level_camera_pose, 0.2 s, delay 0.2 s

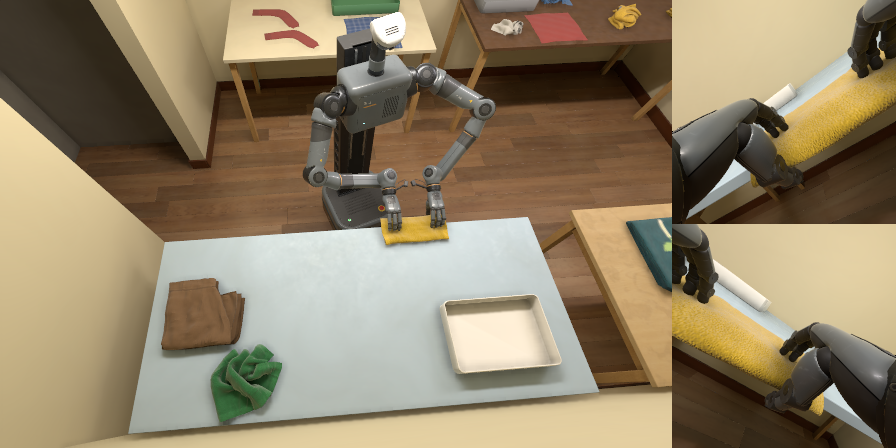R 273 1326 704, 8 85 -53, 4 -53 -85, 64, tips 17 7 124, 27 87 125, 6 87 124, -16 87 121. L 444 1326 720, 2 85 -53, -10 53 84, 64, tips 17 -7 124, 27 -87 125, 6 -87 125, -16 -87 121. Base. Camera 1329, 0 88 47, 100 0 0
R568832426508585447504447415064t500500500i500500500m500500500r500500500 L611832430502585447490553584064t500500500i500500500m500500500r500500500 B500500500

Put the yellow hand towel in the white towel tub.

R568832427508585448504447415062i500499500m500498500r500499500 L611832431502585447490553584062t500499500i500502500m500502499r500502500
